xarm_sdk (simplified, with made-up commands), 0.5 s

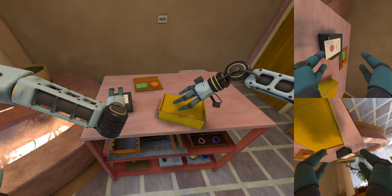R 536 -74 168, 8 69 -72, -93 31 20, 78, tips 19 -46 132, 19 47 131, -19 48 131, -19 -47 131. L 488 206 167, 83 31 -45, 42 16 89, 84, tips 18 50 131, 19 -50 131, -19 -50 131, -19 50 131. Base. Head 10 41. Camera 136 15 511, 74 13 -66, 17 -99 0
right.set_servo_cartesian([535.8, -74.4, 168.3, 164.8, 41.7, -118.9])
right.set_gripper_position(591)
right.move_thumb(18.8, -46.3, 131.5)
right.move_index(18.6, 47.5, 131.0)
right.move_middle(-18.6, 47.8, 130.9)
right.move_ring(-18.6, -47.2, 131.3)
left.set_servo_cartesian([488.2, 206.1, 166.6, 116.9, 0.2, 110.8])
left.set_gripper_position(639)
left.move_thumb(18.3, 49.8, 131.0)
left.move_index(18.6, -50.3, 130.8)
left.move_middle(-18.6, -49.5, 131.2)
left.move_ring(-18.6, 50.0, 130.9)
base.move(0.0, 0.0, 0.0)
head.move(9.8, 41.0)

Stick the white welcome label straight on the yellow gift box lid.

right.set_servo_cartesian([607.0, -172.4, 167.4, 164.2, 41.4, -120.5])
right.set_gripper_position(490)
right.move_thumb(18.8, -40.8, 130.6)
right.move_index(18.6, 42.0, 131.0)
right.move_middle(-18.6, 41.8, 130.9)
right.move_ring(-18.6, -40.3, 131.3)
left.set_servo_cartesian([492.1, 205.3, 88.6, 116.9, 0.2, 110.4])
left.set_gripper_position(371)
left.move_thumb(18.3, 30.9, 130.0)
left.move_index(18.6, -27.2, 129.8)
left.move_middle(-18.6, -28.3, 130.2)
left.move_ring(-18.6, 27.9, 129.9)
base.move(0.0, -0.1, 0.0)
